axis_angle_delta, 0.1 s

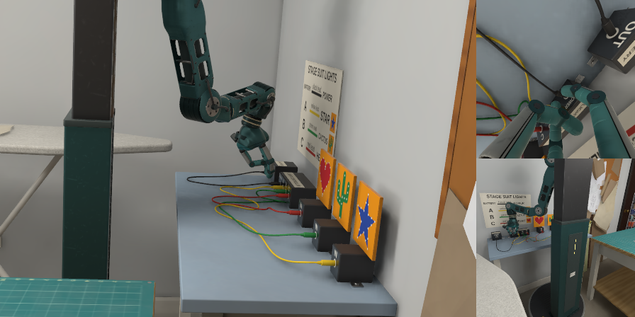R 386 236 59, 40 -2 -91, 91 -5 40, 29, tips 0 29 106, 17 10 152, -17 10 152. Base. Camera -31 -1554 491, 18 96 -21, 98 -17 7

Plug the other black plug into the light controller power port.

position: 0.1 2.9 0.9; rotation: -0.07 -1.00 0.00 10.0; thumb: 0.0 0.0 0.0; index: 0.0 0.0 -0.1; middle: 0.0 0.0 0.0
base: 0.0 0.0 0.0
